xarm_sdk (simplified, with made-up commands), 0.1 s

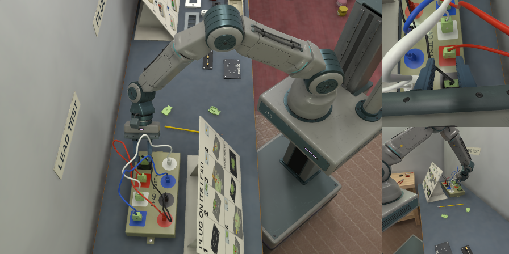R 616 -200 128, 41 50 -76, 76 -65 -1, 32. Base. Camera 849 370 1238, -33 -43 -84, -79 61 -1
arm.set_servo_cartesian([616.3, -200.1, 128.3, -178.9, -40.5, 49.1])
arm.set_gripper_position(250)
base.move(0.0, 0.0, 0.0)

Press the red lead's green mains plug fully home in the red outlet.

arm.set_servo_cartesian([624.7, -198.9, 118.2, -180.3, -40.0, 49.9])
